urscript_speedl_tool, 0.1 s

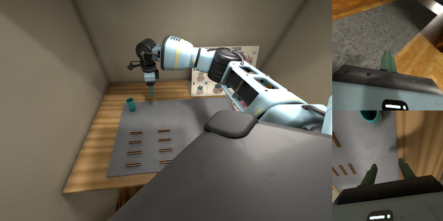R -82 374 492, -1 100 0, -16 0 99, 60. L -19 911 -465, 54 57 -62, -76 0 -65, 0. Base. Head -41 47. Camera 1299, 0 74 68, 100 0 0

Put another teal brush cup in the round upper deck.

speedl(in_tool([0.172, -0.014, -0.036, 0.01, 0.00, -0.29]), a=5) # right
rq_move(115) # right
speedl(in_tool([0.000, 0.000, 0.000, 0.00, 0.00, 0.00]), a=5) # left
rq_move(254) # left
set_base([0.000, 0.000, 0.00])
set_head([0.00, 0.00])
